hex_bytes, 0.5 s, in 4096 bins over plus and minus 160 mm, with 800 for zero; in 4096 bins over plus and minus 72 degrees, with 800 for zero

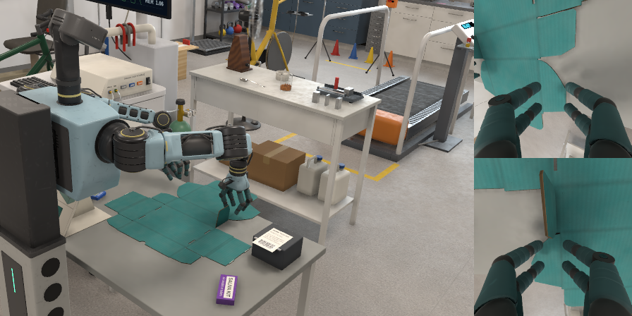R 56 921 1617, 0 100 0, -77 0 63, 28, tips 19 -22 131, 19 22 131, -19 22 131, -19 -22 131. L -166 909 1818, 33 90 -28, -69 44 57, 35, tips 19 26 131, 19 -25 131, -19 -26 131, -19 26 131. Base. Camera 968, 3 41 91, 100 -7 0

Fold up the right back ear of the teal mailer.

A937FF8027F67FC7C2BFF800800800800800800800800800800800800800800800800800800B0E800800800800800800800800800800800800800800800
